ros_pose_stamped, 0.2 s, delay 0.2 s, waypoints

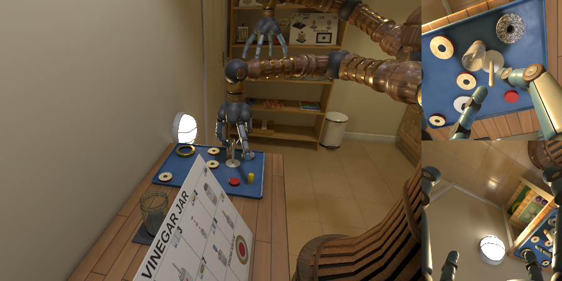R 688 -320 359, 0 0 -100, 0 100 0, 195, tips 0 -110 179, 109 0 179, 0 109 179, -109 0 179. L 631 162 109, 0 0 -100, -71 -70 0, 27, tips 0 23 179, 146 0 157, 0 -23 179, -146 0 157. Base. Camera 299 912 586, 44 -75 -50, -87 -50 -2
right_pose: {position: {x: 0.6880, y: -0.3202, z: 0.3592}, orientation: {x: 0.000, y: -1.000, z: -0.001, w: 0.001}}
right_gripper: {position: 0.1954}
right_thumb: {thumb_x: 0.0000, thumb_y: -0.1096, thumb_z: 0.1789}
right_index: {index_x: 0.1094, index_y: 0.0000, index_z: 0.1790}
right_middle: {middle_x: 0.0000, middle_y: 0.1094, middle_z: 0.1790}
right_ring: {ring_x: -0.1094, ring_y: 0.0000, ring_z: 0.1790}
left_pose: {position: {x: 0.6309, y: 0.1622, z: 0.1093}, orientation: {x: 0.922, y: -0.386, z: -0.001, w: 0.000}}
left_gripper: {position: 0.0268}
left_thumb: {thumb_x: 0.0000, thumb_y: 0.0232, thumb_z: 0.1787}
left_index: {index_x: 0.1457, index_y: 0.0000, index_z: 0.1575}
left_middle: {middle_x: 0.0000, middle_y: -0.0231, middle_z: 0.1786}
left_ring: {ring_x: -0.1457, ring_y: 0.0000, ring_z: 0.1574}
base: {forward: 0.0000, left: 0.0000, turn_left: 0.000}

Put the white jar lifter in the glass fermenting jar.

right_pose: {position: {x: 0.6877, y: -0.3204, z: 0.3596}, orientation: {x: 0.000, y: -1.000, z: 0.000, w: 0.001}}
left_pose: {position: {x: 0.6308, y: 0.1622, z: 0.1095}, orientation: {x: 0.923, y: -0.384, z: -0.001, w: 0.002}}
left_gripper: {position: 0.0163}
left_thumb: {thumb_x: 0.0000, thumb_y: 0.0173, thumb_z: 0.1787}
left_index: {index_x: 0.1457, index_y: 0.0000, index_z: 0.1577}
left_middle: {middle_x: 0.0000, middle_y: -0.0173, middle_z: 0.1787}
left_ring: {ring_x: -0.1458, ring_y: 0.0000, ring_z: 0.1573}
base: {forward: 0.0000, left: -0.0005, turn_left: -0.001}
